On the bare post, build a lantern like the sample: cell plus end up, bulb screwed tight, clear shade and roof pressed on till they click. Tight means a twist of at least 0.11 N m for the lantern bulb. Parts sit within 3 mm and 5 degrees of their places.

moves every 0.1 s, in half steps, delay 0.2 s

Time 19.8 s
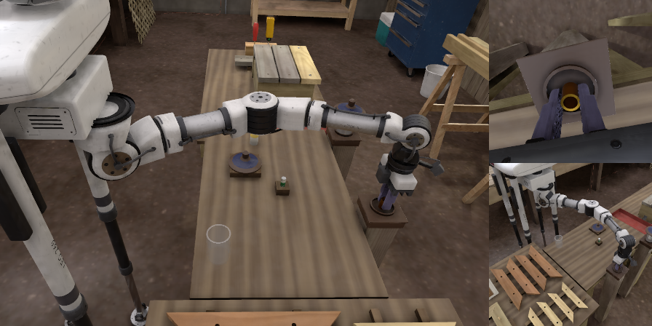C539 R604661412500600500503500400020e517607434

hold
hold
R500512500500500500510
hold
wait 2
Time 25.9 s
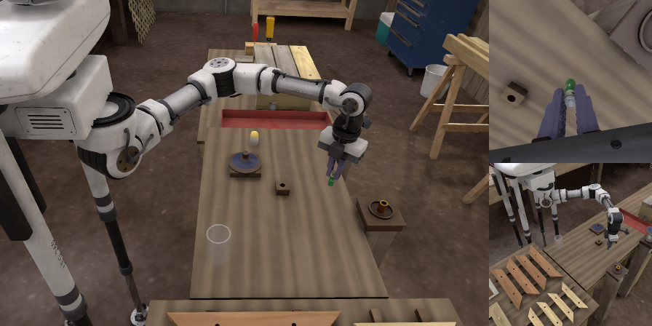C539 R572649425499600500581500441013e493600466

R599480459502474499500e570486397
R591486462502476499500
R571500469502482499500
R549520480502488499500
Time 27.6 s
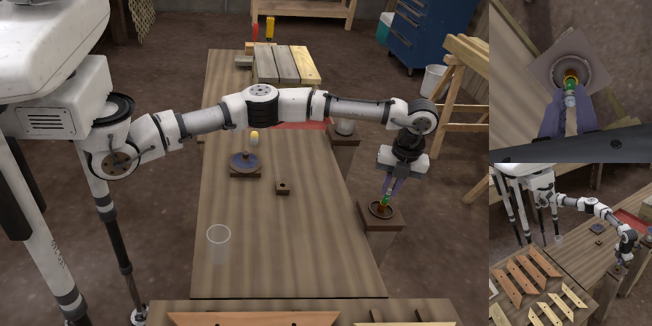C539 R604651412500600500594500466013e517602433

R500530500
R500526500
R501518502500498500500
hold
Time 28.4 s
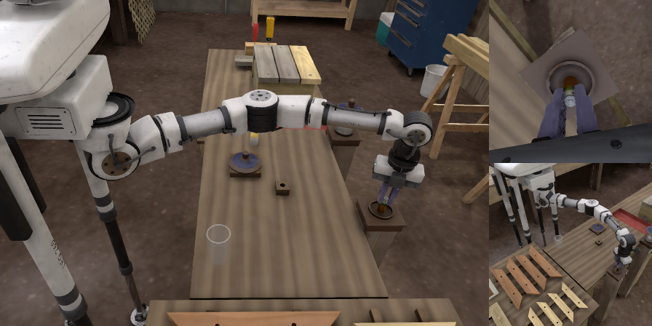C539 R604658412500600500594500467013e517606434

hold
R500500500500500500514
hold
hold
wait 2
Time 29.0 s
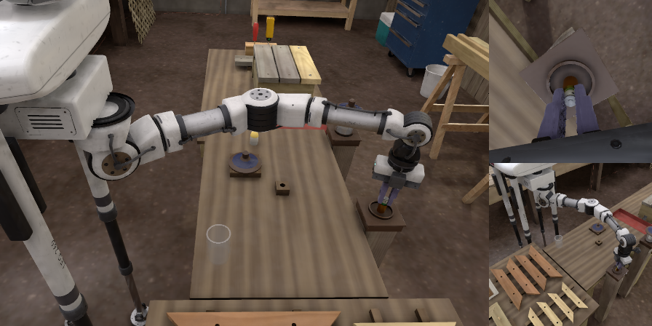C539 R604658412500600500594500467018e516605434

hold
R498494501
R498482501
R492466509500498500529
R480456522500496500500
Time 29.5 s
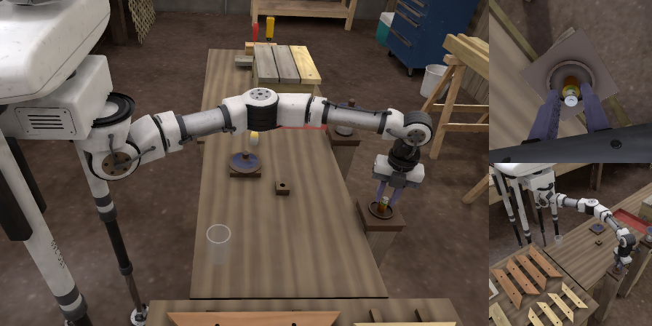C539 R604658412500600500594500467027e516605434

R461460544500492500500
R439478564500488500500
R425496579500486500500e435492602
R420504586500484500500e423492601
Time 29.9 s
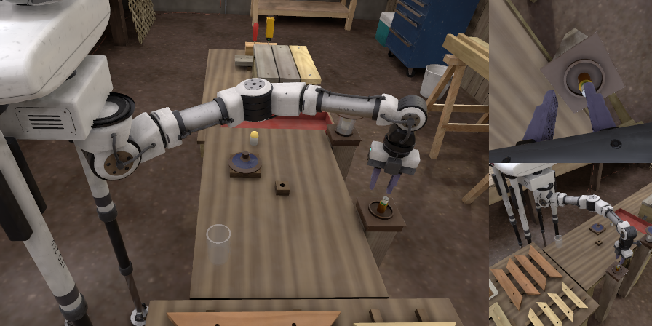C539 R598650418500600500596500471041e513601440

R419506587498484501500e424496590
R419510587498482501500e421502583
R419510587498484501500
R419510587501484502500
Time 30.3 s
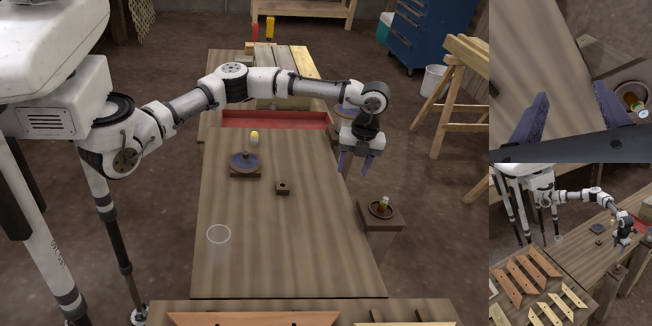C539 R582651434501600500598499481056e498600460

R419510587501484502500
R419510587500482500500e410500555
R419510587498484501500
R419510587498484501500
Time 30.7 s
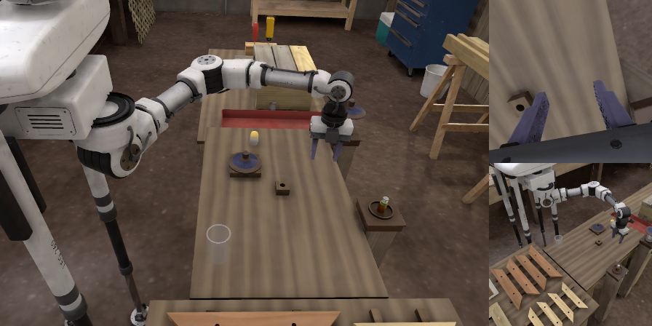C539 R565653451501600500600500493056e481601474

R420512586500484503500
R419510587501482502500e412502530
R419508587500484500500e408500525
R419508587500484500500e412500520
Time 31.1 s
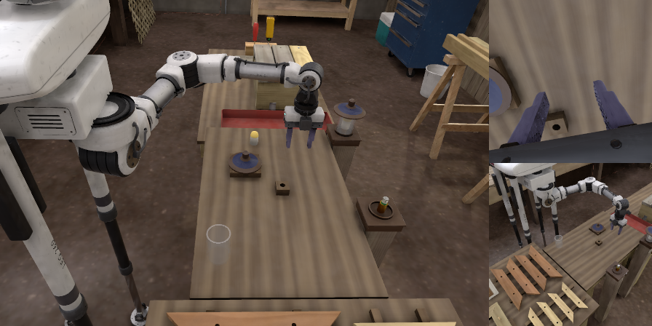C539 R549655468500600500600500504056e463603483

R419510587500484500500e414508515
R419510584501484502500e420506510
R421510583500484500500e424506506
R427510578500484500500e432506503
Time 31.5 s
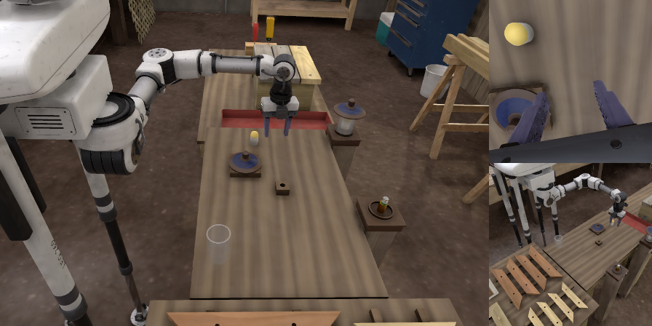C539 R533657486501600500599499516056e445603487

R441508563500488500500e448502500
R461506544501492502500e467500499
R478502524501496502500
R491500511
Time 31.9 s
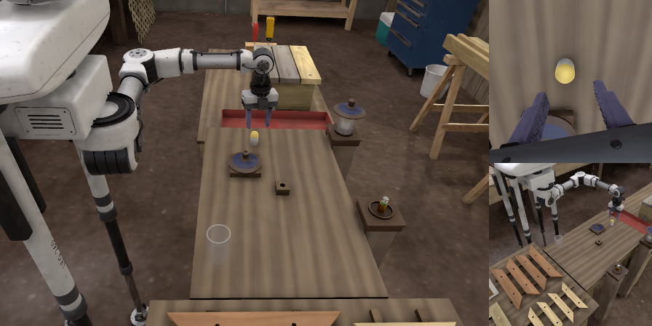C539 R519659499501600500597499525056e430604488

hold
hold
hold
R503510497
R505522496
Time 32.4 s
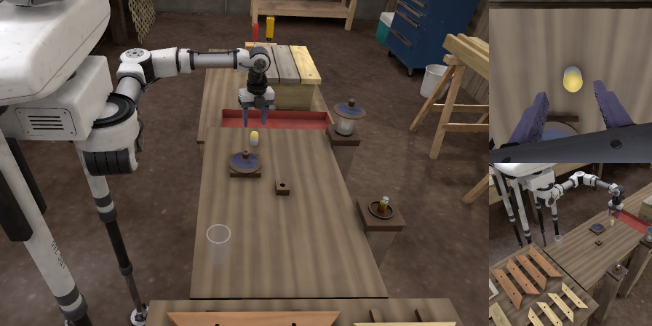C539 R517659502500600500596500526056e428604488

R505540496
R505550496
R502556496
R500556497e501528502
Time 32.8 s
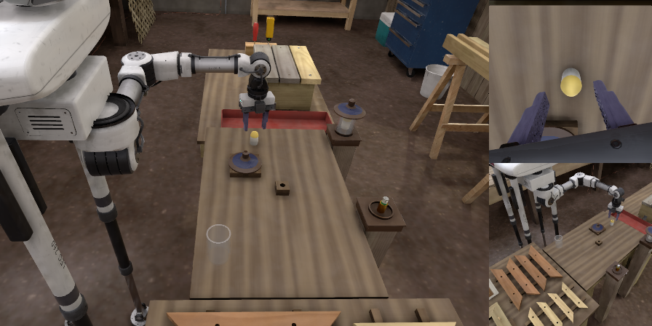C539 R518664501500600500596500526056e429607488

R500546500e498520501
R500534500497500500460e498510501
R500518500499500498460e500508503
R500506500500500500460
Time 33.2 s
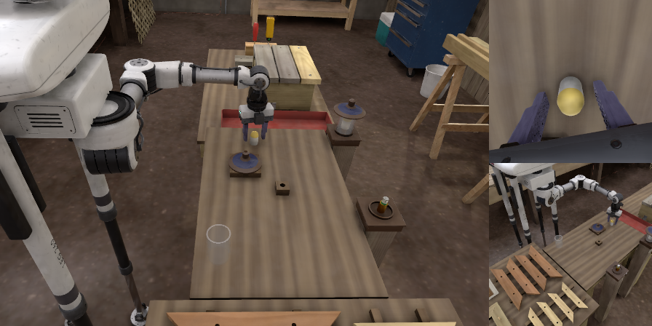C539 R518674501500600500596500526056e429612488

R500502500
R500502500500500500460
R500502500500500500470
hold
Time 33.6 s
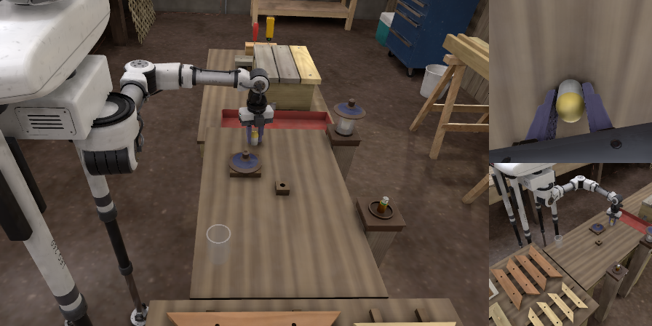C539 R518676501500600500597500526028e429613488

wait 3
R500488500
R503474497500498500500
R514454486500496500500
R529446470500494500500
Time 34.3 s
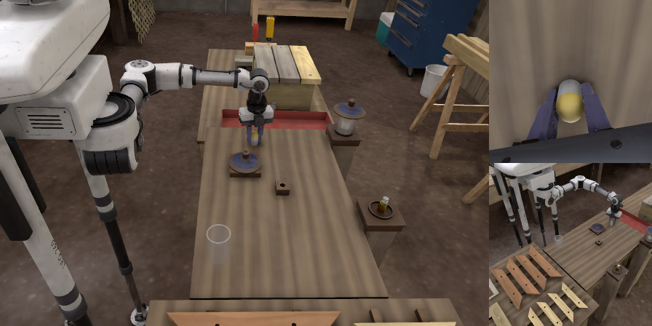C539 R518675501500600500597500526028e429613488

R551452446500490500500e544472499
R568468429500486500500e568478497
R579478417500484500500e581482494
R581480413500484500500e586488490
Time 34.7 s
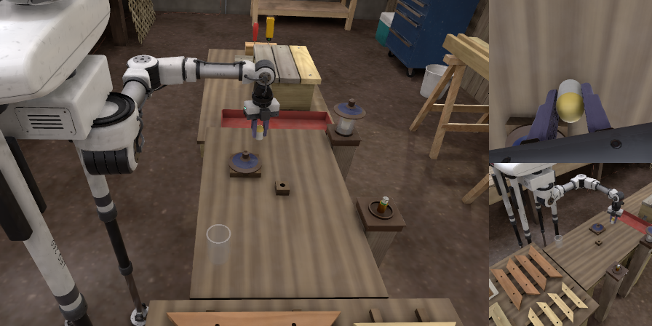C539 R523666495500600500595500531028e434608488

R581478413500484500500e588488486
R580480414500484500500e587488482
R580480414499484498500e586490477
R580480414499484498500e590488471
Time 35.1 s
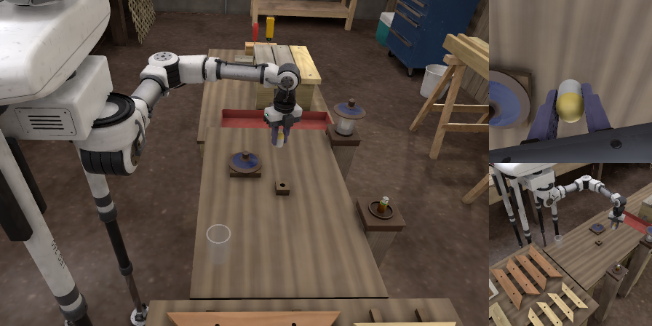C539 R540662478500600500591500541028e450605487

R580480414499484498500e591488465
R581480413500484500500e589486459
R581480413500484500500e591488452
R581478416500484500500e588488446
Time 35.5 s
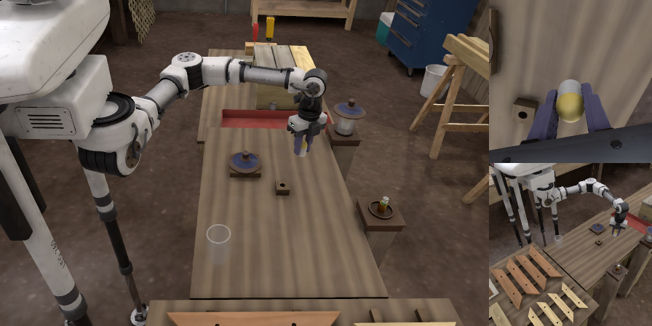C539 R556658462500600500586501551028e468603481

R581480416502484499500e586490440
R580480414502484499500e584492435
R580480414499484498500e581492429
R580480414499484498500e578488421
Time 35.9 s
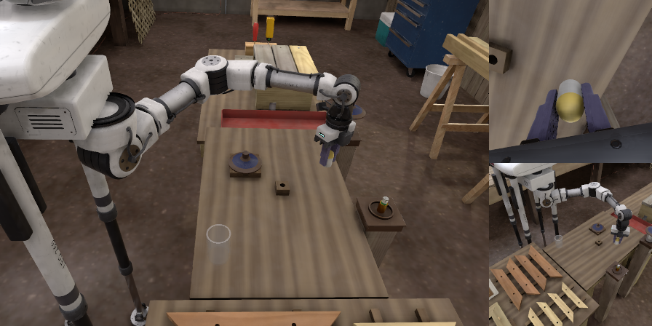C539 R572653445499600500580501560028e487600470

R580480414500484500500
R580482414502484499500
R576488420502484499500
R569498426502486499500
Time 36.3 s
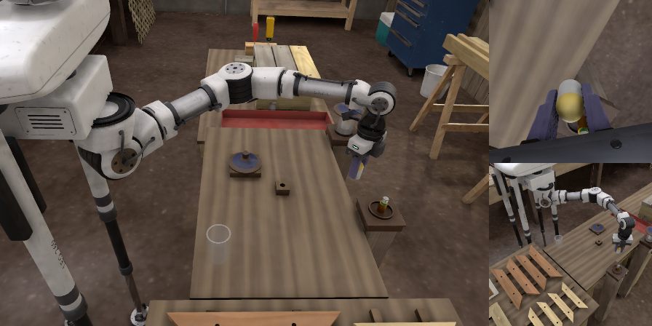C539 R589649428499600499572501569028e503598454

R550514447500490500500
R531530469502494499500
R514536488500496497500
R505532496
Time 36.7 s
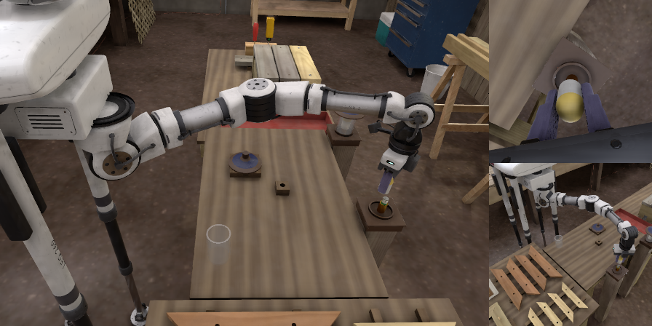C539 R602648413499600500565501576028e516600435

R500520500
hold
R500500500
hold
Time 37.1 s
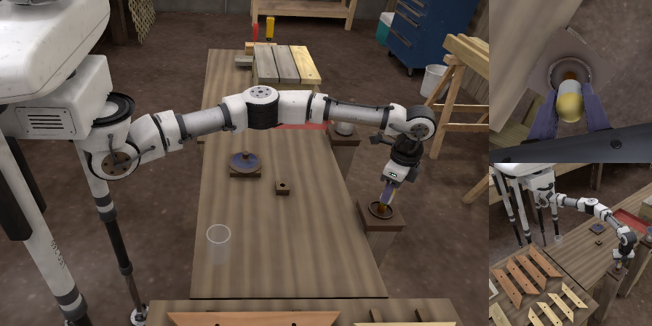C539 R604654412500600500564500577028e517603433

hold
R499502498
R499506498
R499512498
R498516501
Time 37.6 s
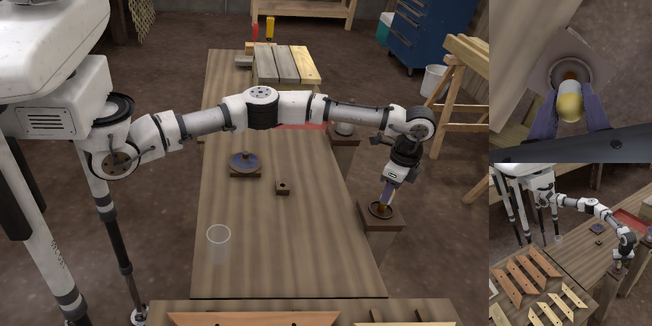C539 R604655411500600500564500577028e517603434

R498516501
R500514500500508500500e500498500
R500510500498544501500
R500508500498586501500
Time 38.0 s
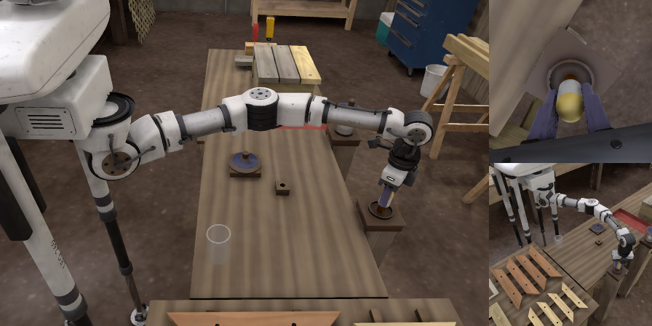C539 R604658412501600500564500577028e516604434

R500508500498610501500
R500508500498616501500e502504499
R500508500498618501500e503502497
R500508500498618501500e503504497
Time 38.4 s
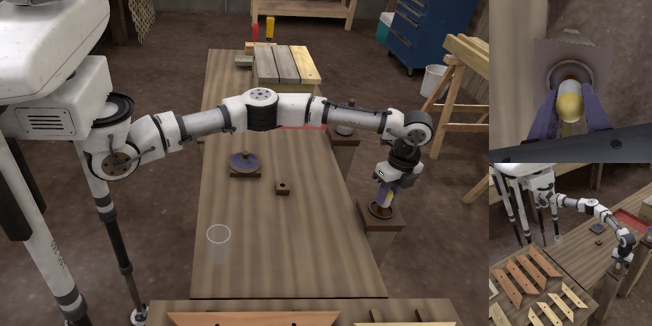C539 R604658411500600500596500530028e516605434

R500508500498618501500e503508497
R500508500500618500500e500502500
R500508500500618500500
R500508500500616500500
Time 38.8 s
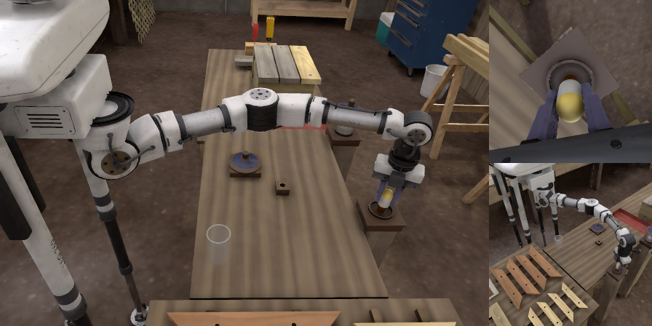C539 R604658411500600500587500451028e517605434

R500508500500616500500
R502508499498618501500e502502496
R502508499500618500500e502500499
R502508499500618500500e502504499
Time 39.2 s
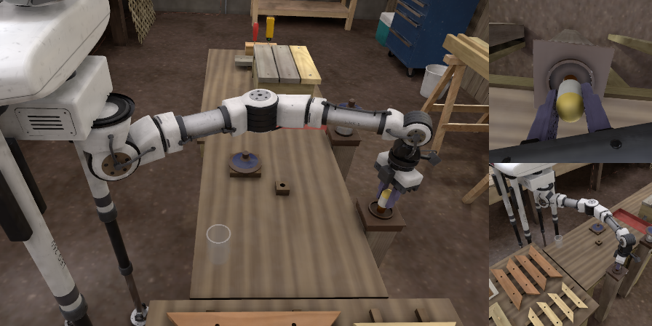C539 R604658412500600500526500404028e516606434

R500508500498618501500e497506500
R500508500500618500500e503504500
R502508499500616500500e502506499
R502508499497616500500e497504503
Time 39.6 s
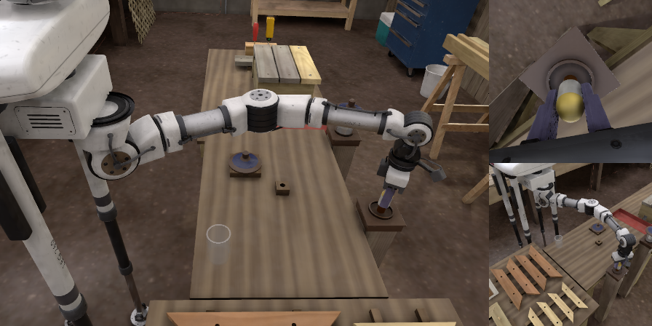C539 R604658412500600500448500414028e517605434

R502508499497618500500e502506499
R502508499500618500500e500504500
R500508497497618500500e501506502
R499508498497618500500e498504504
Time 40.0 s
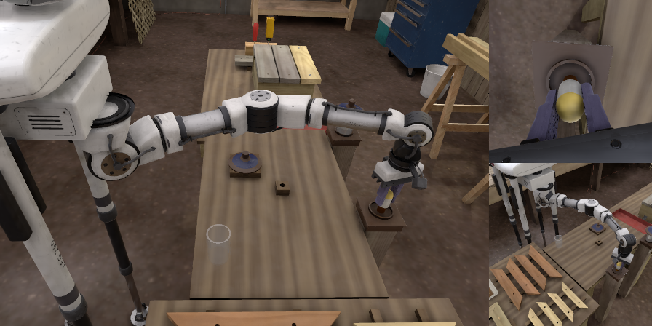C539 R604658412500600500403500477028e517606434

R499506498498618501500e500506500
R499506498498618501500
R500504497497616500500e498500501
R499504498498616501500
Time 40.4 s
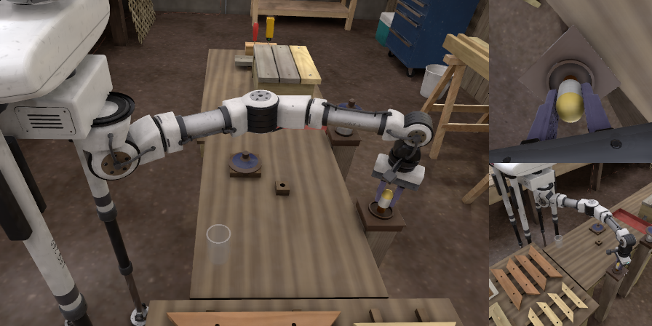C539 R604658412500600500416500554028e517606434

R499502498498618501500
R500502500498610501500
R500502500498574501500
hold
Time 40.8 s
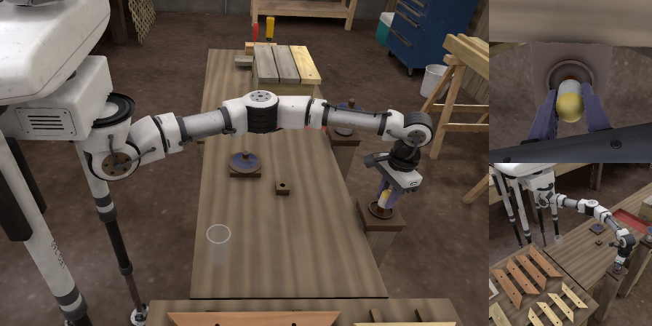C539 R604658412500600500481500598028e517606434

hold
hold
R499502498498500501513
hold
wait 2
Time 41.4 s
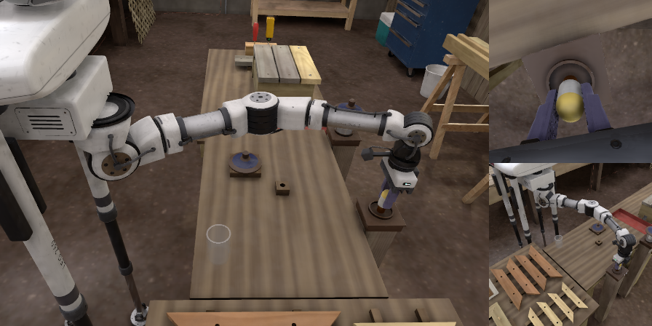C539 R604658412500600500503500600028e517607434

hold
hold
R500500500500476500500e498492501
R500500500500434500500
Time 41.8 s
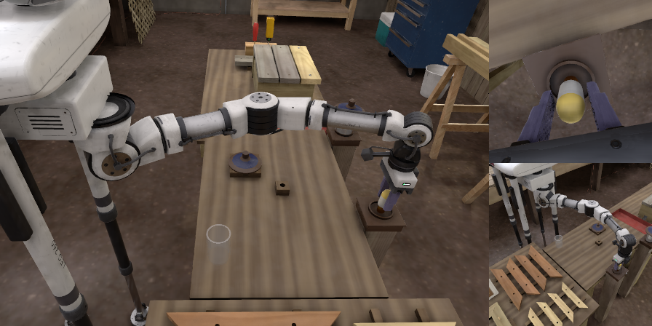C539 R604658411500600500503500600041e517607434

R501498502502398499500
R500500500500386500500e501502502
R500500500500384500500
R500500500501384502500e502494496
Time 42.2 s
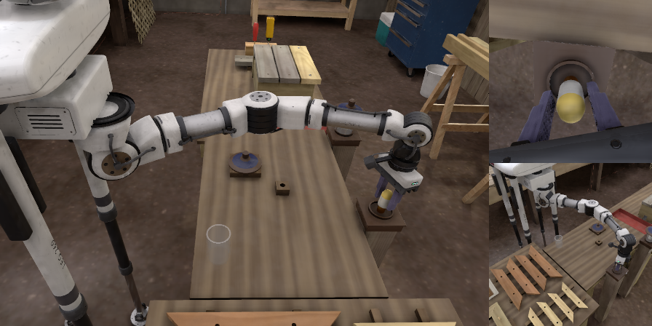C539 R604658411500600500456500590041e517607434

R500500500501382502500
R500500500500384500500
R500500500500384500500e497496503
R501500502500384500500
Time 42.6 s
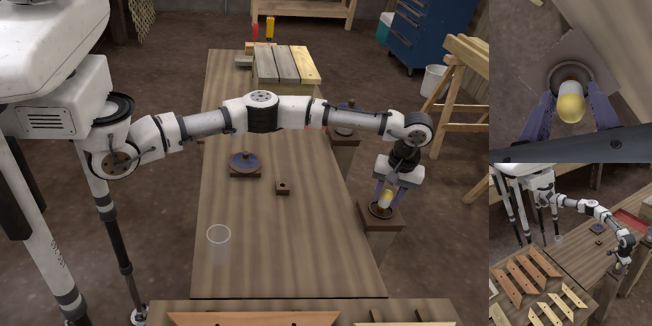C539 R604658411500600500405500530041e517606434

R501498502501382502500
R500498500501384502500
R499500498501384502500e503498497
R499500498500384500500
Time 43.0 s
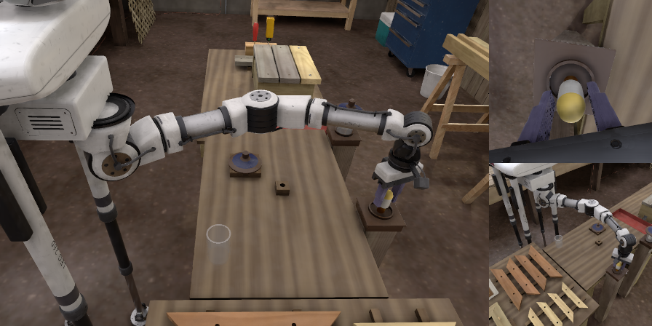C539 R604658412500600500412500452041e517606434

R500500500500384500500e497492503
R501502502500384500500
R501500502501384502500
R500498500500384500500
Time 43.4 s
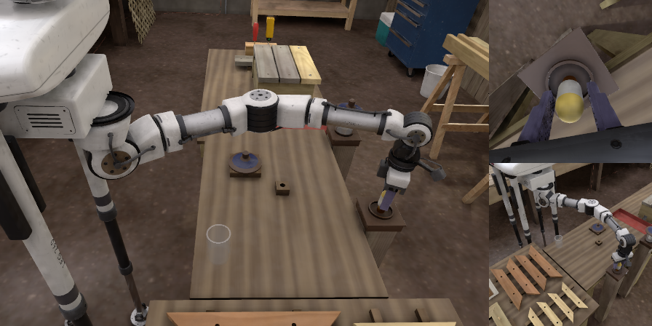C539 R604658411500600500473500404041e517606434

R499500498500384500500e503496500
R500500500500382500500
R500500500500382500500
R500500500500384500500e498494501
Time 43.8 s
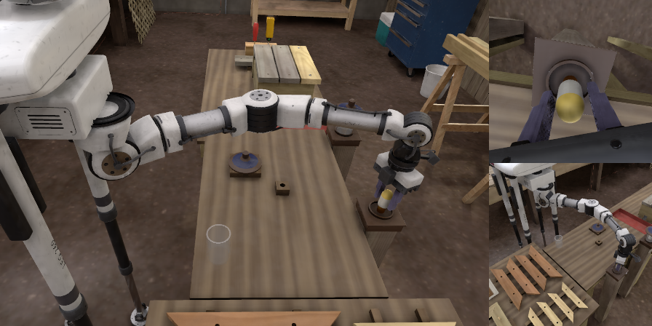C539 R604658411500600500551500414041e517606434

R500500500500384500500
R500498500501384502500
R500500500498384501500
R500500500500384500500e498496501
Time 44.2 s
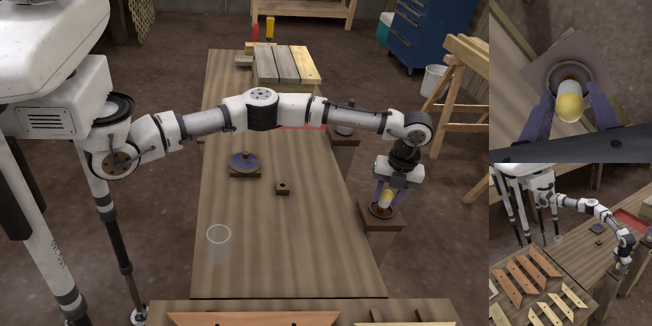C539 R604658411500600500597500477041e516604434

R500500500500384500500
R500498500501384502500
R500500500500408500500e500496500
R500502500500450500500
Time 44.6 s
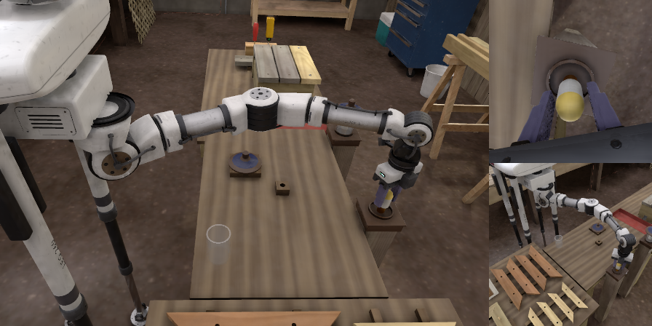C539 R604658411500600500584500554041e517604434

hold
R500500500
R500500500500500500460
hold
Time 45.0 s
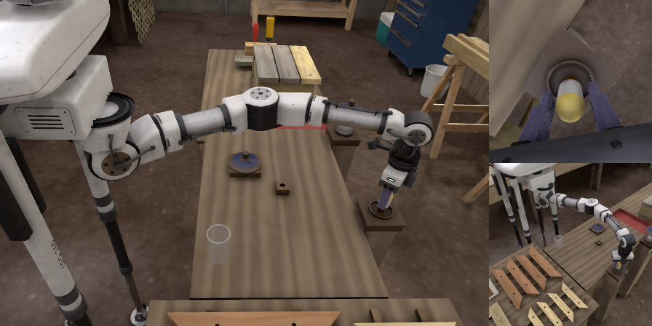C539 R604658412500600500563500578041e517604434

hold
hold
hold
hold
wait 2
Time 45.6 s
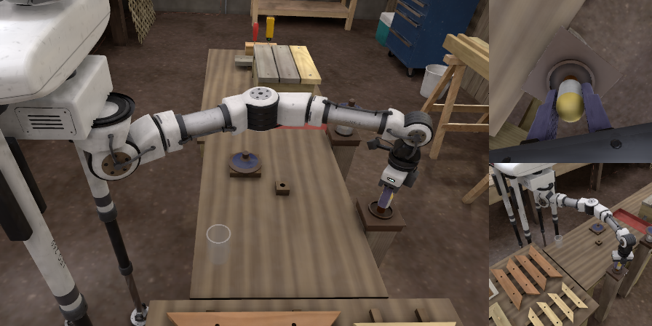C539 R604658412500600500562500578028e516604434

R500500500500524500500
R500500500500568500500
R500500500500602500500
R500500500500614500500e502500499
R500500500500616500500
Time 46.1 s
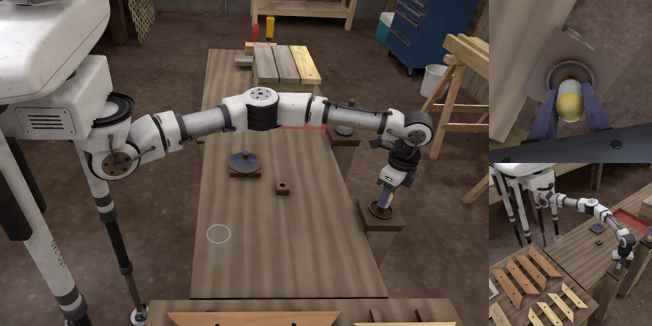C539 R604658412500600500576500565028e517604434

R502500499499616498500
R500500497497616500500e502500499
R500500500500618500500
R500500500500618500500
